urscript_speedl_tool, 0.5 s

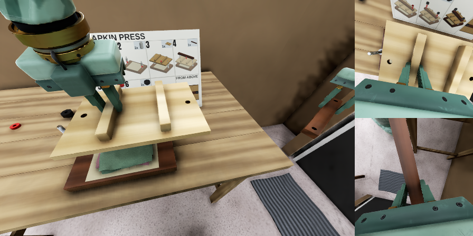R 547 276 321, -17 98 -12, -57 1 82, 33. L -145 166 197, -3 98 20, 98 -1 19, 20. Base. Head -12 46. Camera 352, 0 72 70, 100 0 0

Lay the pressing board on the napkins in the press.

speedl(in_tool([0.000, 0.000, 0.000, 0.00, 0.00, 0.00]), a=5) # right
rq_move(254) # right
speedl(in_tool([0.002, -0.119, 0.016, 0.00, 0.00, 0.00]), a=5) # left
rq_move(254) # left
set_base([0.000, 0.000, 0.000])
set_head([0.00, 0.00])
